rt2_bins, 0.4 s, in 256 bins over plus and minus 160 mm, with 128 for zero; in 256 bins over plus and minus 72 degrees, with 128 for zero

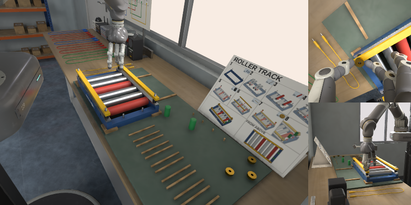R 414 601 945, 0 0 -100, -28 -96 0, 29, tips 0 -27 175, 30 95 176, 0 25 178, -30 95 176. Base. Camera 341 -391 1363, 24 78 -58, 97 -24 8

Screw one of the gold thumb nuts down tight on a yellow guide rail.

0 128 128 128 128 128 207 202 128 128 128 128 148 116 128 129 128 128 148 116 128 128 128
